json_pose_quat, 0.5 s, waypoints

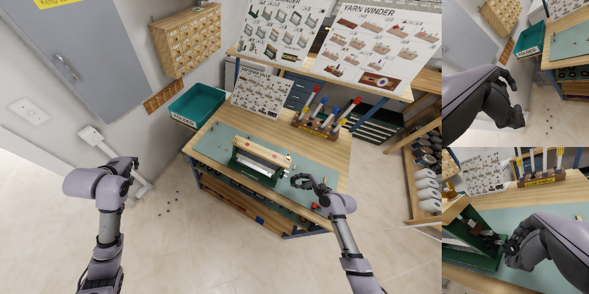R 533 -392 104, 27 70 -66, 84 -51 -20, 35, tips 14 20 124, 22 69 125, 5 69 125, -12 42 56, -28 40 51. L 488 357 290, 4 3 -100, -99 -14 -4, 17, tips 16 -24 108, 23 -69 110, 5 -44 74, -11 -40 66, -27 -38 60. Base. Head 0 55. Camera 232 0 852, 57 0 -82, 0 -100 0
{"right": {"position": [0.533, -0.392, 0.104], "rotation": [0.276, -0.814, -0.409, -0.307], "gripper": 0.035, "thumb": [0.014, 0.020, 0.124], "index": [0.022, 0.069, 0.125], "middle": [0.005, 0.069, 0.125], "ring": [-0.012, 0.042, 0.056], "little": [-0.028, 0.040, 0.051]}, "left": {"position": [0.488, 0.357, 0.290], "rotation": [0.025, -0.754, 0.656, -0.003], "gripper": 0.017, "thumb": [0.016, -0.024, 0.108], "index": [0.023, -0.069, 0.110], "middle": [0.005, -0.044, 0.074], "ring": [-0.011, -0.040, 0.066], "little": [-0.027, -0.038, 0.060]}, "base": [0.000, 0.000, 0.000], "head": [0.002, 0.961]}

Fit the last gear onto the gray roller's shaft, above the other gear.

{"right": {"position": [0.536, -0.397, 0.120], "rotation": [0.378, -0.758, -0.322, -0.423], "gripper": 0.019, "thumb": [0.017, 0.039, 0.120], "index": [0.022, 0.060, 0.123], "middle": [0.005, 0.060, 0.122], "little": [-0.027, 0.039, 0.052]}, "left": {"gripper": 0.018, "index": [0.023, -0.070, 0.110], "ring": [-0.012, -0.040, 0.065]}}
